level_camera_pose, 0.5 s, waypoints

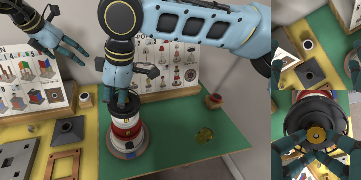R -51 283 226, -14 99 0, -13 -2 -99, 24, tips 18 -19 131, 19 21 131, -19 7 127, -19 -7 127. L -239 248 393, 14 91 40, 94 0 -33, 112, tips 18 64 131, 19 -64 131, -19 -64 131, -19 64 131. Base. Camera 1331, 0 74 67, 100 0 0
R487571307486599500487498401024t500500500i500500500m500500500r500500500 L440562348514591540594500467112t500500500i500500500m500500500r500500500 B500500500

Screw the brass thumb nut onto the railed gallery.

R491571310497599514401498487009t500511496i500482493m500497499r500502499 Li500499500m500499500
